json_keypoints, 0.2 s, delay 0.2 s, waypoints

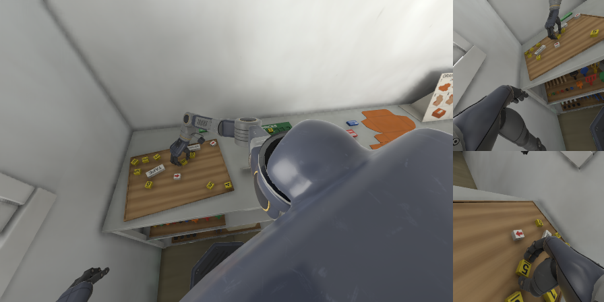R 568 -230 33, 0 0 -100, 8 100 0, 37, tips 15 21 124, 24 73 125, 6 73 125, -10 43 56, -22 41 51. L 280 211 153, 0 0 -100, -94 33 0, 96, tips 15 12 123, 21 -106 124, 4 -106 125, -13 -107 122, -28 -104 102. Base. Head -47 52. Camera 84 -56 706, 42 -45 -79, -73 -69 0
{"right": {"points": [567.5, -229.6, 153.0, 565.4, -257.8, 33.0, 570.2, -201.2, 33.1], "thumb": [14.6, 21.0, 124.1], "index": [23.9, 72.7, 125.2], "middle": [5.6, 72.8, 124.8], "ring": [-9.9, 42.7, 56.4], "little": [-21.7, 41.3, 51.3]}, "left": {"points": [280.0, 210.5, 273.3, 225.2, 229.6, 153.3, 334.7, 191.6, 153.3], "thumb": [15.0, 12.0, 123.1], "index": [21.1, -105.7, 124.2], "middle": [4.0, -106.2, 125.3], "ring": [-12.6, -106.9, 121.5], "little": [-28.2, -104.4, 102.2]}, "base": [0.0, 0.0, 0.000], "head": [-0.815, 0.908]}

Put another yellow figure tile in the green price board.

{"right": {"points": [573.2, -221.2, 178.1, 569.6, -253.9, 58.1, 575.8, -188.4, 58.2], "thumb": [14.7, 16.3, 124.1], "index": [23.8, 77.1, 125.1], "middle": [6.2, 77.2, 124.7], "ring": [-9.9, 40.7, 63.4], "little": [-21.7, 40.3, 55.3]}, "left": {"points": [279.5, 210.9, 272.7, 224.7, 230.0, 152.8, 334.3, 191.9, 152.7]}, "base": [-0.2, -0.1, 0.000], "head": [-0.814, 0.907]}
